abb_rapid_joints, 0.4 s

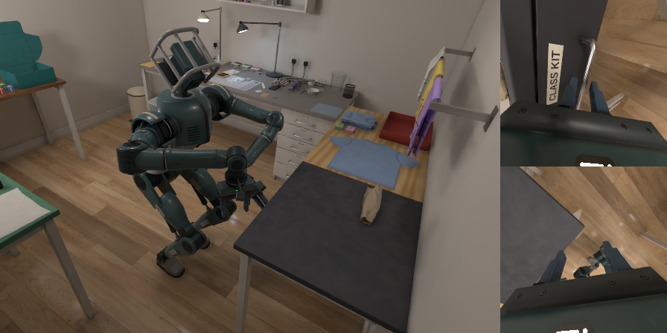R joints 117 51 -110 89 -73 91 71, 499 -299 917, 1 1 -100, -58 -82 -1, 70. L joints 85 11 -126 108 24 -77 34, 467 30 670, 74 0 -68, -68 -1 -74, 24. Torso joints 247. Base. Camera 871 -914 1592, -39 73 -57, 86 51 6
T_ROB_R: MoveAbsJ [116.9,50.8,-110.1,88.7,-73.4,91.0,70.5], vmax, fine, tool0;
T_ROB_R: g_MoveTo 69.7;
T_ROB_L: MoveAbsJ [84.7,11.4,-126.5,107.9,23.7,-76.9,34.1], vmax, fine, tool0;
T_ROB_L: g_MoveTo 23.7;
Set_torso [246.8];
Set_base [0.0,0.0,0.0];

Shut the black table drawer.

T_ROB_R: MoveAbsJ [116.8,50.8,-110.1,88.7,-73.4,90.9,70.5], vmax, fine, tool0;
T_ROB_R: g_MoveTo 88.2;
T_ROB_L: MoveAbsJ [87.6,13.4,-124.8,119.3,25.7,-84.6,36.0], vmax, fine, tool0;
T_ROB_L: g_MoveTo 75.9;
Set_base [0.2,-0.1,0.0];
